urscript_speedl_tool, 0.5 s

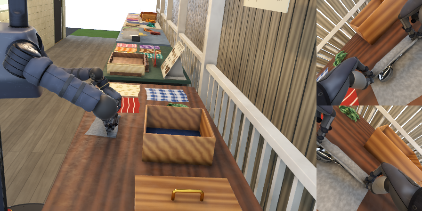R -191 651 1466, -1 100 0, 99 1 14, 0, tips 14 40 125, 24 47 125, 7 50 126, -10 43 56, -22 42 51. L -196 641 1671, 0 100 0, -99 0 17, 0, tips 14 -39 125, 24 -47 125, 6 -49 126, -10 -43 56, -22 -42 51. Base. Camera 686, 3 33 94, 100 -8 0

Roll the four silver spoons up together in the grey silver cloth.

speedl(in_tool([0.000, -0.007, -0.002, -0.01, -0.01, 0.00]), a=5) # right
rq_move(181) # right
set_thumb([-0.013, -0.128, 0.055]) # right
set_index([0.017, 0.091, 0.025]) # right
set_middle([0.006, 0.087, 0.028]) # right
set_ring([0.001, -0.005, 0.016]) # right
set_little([0.000, -0.003, 0.014]) # right
speedl(in_tool([0.001, 0.008, -0.001, 0.00, 0.00, 0.00]), a=5) # left
rq_move(180) # left
set_thumb([-0.012, 0.124, 0.053]) # left
set_index([0.018, -0.092, 0.024]) # left
set_middle([0.007, -0.085, 0.027]) # left
set_ring([0.000, 0.005, 0.017]) # left
set_little([0.001, 0.005, 0.013]) # left
set_base([0.000, 0.000, 0.000])
